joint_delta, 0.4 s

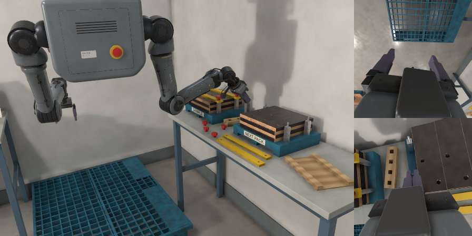R joints 7 4 67 103 33 -66 -23, 201 -763 1047, 11 -63 -77, -99 -16 0, 6. L joints 17 -1 -5 86 3 -102 2, 525 214 977, 0 0 -100, 0 -100 0, 94. Torso joints 612. Base. Camera -1128 45 1501, 90 -27 -34, -30 -95 -5

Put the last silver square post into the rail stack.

R503497504496494507502494
